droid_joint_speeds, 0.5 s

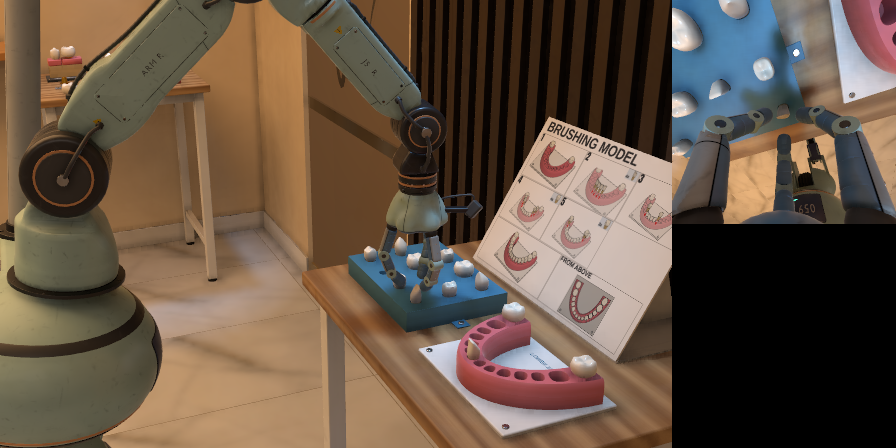R joints 10 31 102 2 39 130, 482 -90 80, 0 0 -100, -78 -63 0, 32, tips 0 -24 147, 21 12 147, -21 12 147. Torso joints 281. Base. Camera -80 -1207 658, 33 87 -36, 93 -36 -2

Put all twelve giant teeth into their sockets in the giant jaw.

[0.00, 0.09, 0.00, 0.00, -0.09, 0.00, 0.77, 0.000, 0.000, 0.000, 0.000, 0.000, 0.000, 0.000, 0.000, 0.000, 0.000, 0.000, 0.000, 0.000]
